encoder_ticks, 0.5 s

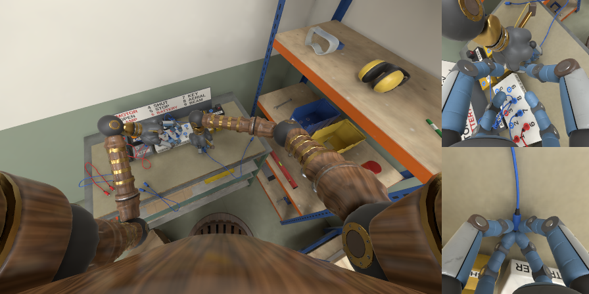R joints 10 55 -93 79 56 -81 -13, 602 118 40, 0 0 -100, 6 100 0, 7, tips 0 -17 177, 18 3 177, 0 9 173, -10 -1 173. L joints 94 11 -76 126 57 -105 39, 557 235 247, 33 -62 -71, -88 -47 0, 58, tips 0 39 179, 39 0 179, 0 -39 179, -39 0 179. Torso joints 571. Base. Head 0 60. Camera 104 2 918, 50 0 -87, 0 -100 0
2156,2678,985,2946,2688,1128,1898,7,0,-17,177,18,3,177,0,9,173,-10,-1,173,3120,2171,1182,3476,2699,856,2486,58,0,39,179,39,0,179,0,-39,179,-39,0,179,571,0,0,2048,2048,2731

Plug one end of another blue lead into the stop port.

2234,2634,1078,3001,2747,1112,2134,0,0,-12,174,8,-7,171,0,6,171,-8,0,172,3119,2171,1182,3476,2699,856,2487,58,0,38,179,39,0,179,0,-39,179,-40,0,179,570,0,0,2048,2049,2731
